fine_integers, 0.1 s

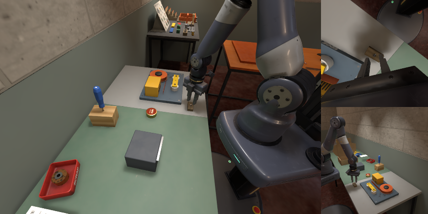R 209 -265 52, 0 1 -100, -52 86 1, 28. Base. Camera 485 276 534, -15 -72 -68, -98 17 3
20946,-26455,5158,8404,-30259,-194,2811,0,0,0

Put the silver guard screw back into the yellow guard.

20921,-26435,4812,8411,-30250,-203,2811,-5,-3,0
